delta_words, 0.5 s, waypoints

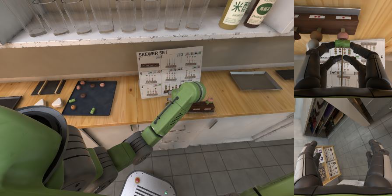R 640 562 -108, 43 66 -62, -70 67 24, 126, tips 18 -74 147, 18 74 147, -18 74 147, -18 -74 147. L 166 553 438, -1 82 57, -100 0 -3, 32, tips 18 22 147, 18 -26 147, -18 -8 142, -18 8 143. Base. Head 19 52. Camera 663, 0 79 61, 100 0 0

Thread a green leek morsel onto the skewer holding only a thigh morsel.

R right 0 tipaway 0t500500500i500500500m500500500r500500500 L down 3 tipaway 0 open 13t500508499i500492499m500486502r500515502 B500500500 E500500
